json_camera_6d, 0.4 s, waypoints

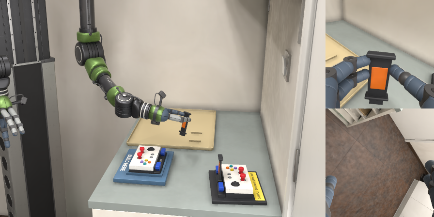R -493 95 1371, 36 92 -16, 52 -34 -78, 126, tips 0 -75 146, 12 74 147, -12 74 147. L 82 37 1599, 87 16 47, 44 19 -88, 26, tips 0 22 144, 12 -22 146, -12 -22 146. Base. Camera 1534, 0 -95 -32
{"right": {"position": [-0.493, 0.095, 1.371], "rotation": [0.772, -0.200, 0.603, 0.521, -0.345, -0.781], "gripper": 0.126, "thumb": [0.000, -0.075, 0.146], "index": [0.012, 0.074, 0.147], "middle": [-0.012, 0.074, 0.147]}, "left": {"position": [0.082, 0.037, 1.599], "rotation": [0.232, -0.968, -0.099, 0.437, 0.195, -0.878], "gripper": 0.026, "thumb": [0.000, 0.022, 0.144], "index": [0.012, -0.022, 0.146], "middle": [-0.012, -0.022, 0.146]}, "base": [0.000, 0.000, 0.000]}

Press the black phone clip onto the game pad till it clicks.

{"right": {"position": [-0.493, 0.095, 1.371], "rotation": [0.772, -0.201, 0.603, 0.521, -0.345, -0.781], "gripper": 0.126, "thumb": [0.000, -0.075, 0.146], "index": [0.012, 0.074, 0.147], "middle": [-0.012, 0.074, 0.147]}, "left": {"position": [0.008, 0.089, 1.512], "rotation": [0.078, -0.947, -0.311, -0.045, 0.308, -0.950], "gripper": 0.011, "thumb": [0.000, 0.008, 0.139], "index": [0.012, -0.009, 0.142], "middle": [-0.012, -0.007, 0.141]}, "base": [0.000, 0.000, 0.000]}
